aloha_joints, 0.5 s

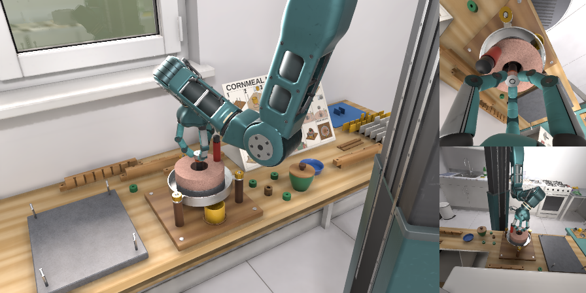R joints 27 7 108 -43 -109 -106, 342 -211 166, 0 0 -100, 45 89 0, 21, tips 0 -20 152, 16 9 152, -16 9 152. Torso joints 819. Base. Camera 140 552 633, 16 -85 -50, -98 -18 -2
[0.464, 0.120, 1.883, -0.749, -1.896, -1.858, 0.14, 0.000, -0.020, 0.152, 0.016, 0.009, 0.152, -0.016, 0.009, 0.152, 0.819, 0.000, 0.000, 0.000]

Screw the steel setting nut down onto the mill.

[0.469, 0.125, 1.877, -0.742, -1.901, -1.856, 0.16, 0.000, -0.021, 0.152, 0.017, 0.009, 0.152, -0.017, 0.010, 0.152, 0.819, 0.000, 0.000, 0.000]
